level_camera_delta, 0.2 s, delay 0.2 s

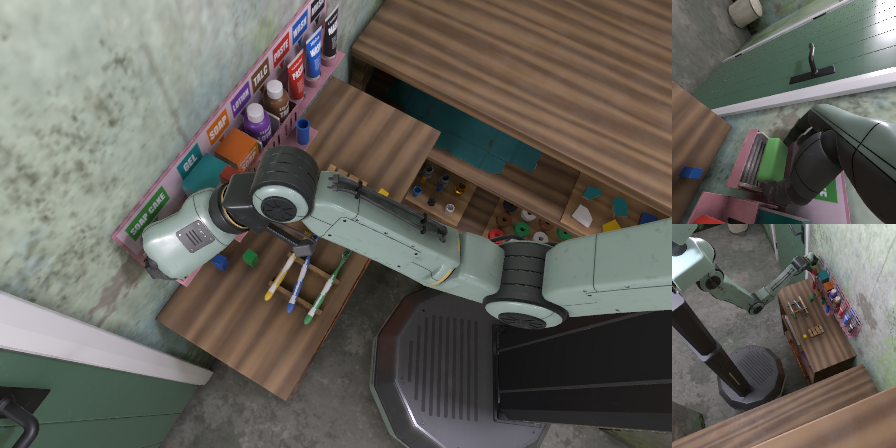R -193 677 233, -39 82 41, -73 0 -69, 45, tips 20 12 149, 20 99 150, 8 54 76, -13 51 68. Camera 1654, 7 93 37, 100 -7 0

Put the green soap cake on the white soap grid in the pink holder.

R499518501500498500485t500515499i501485499m500500500r500499500
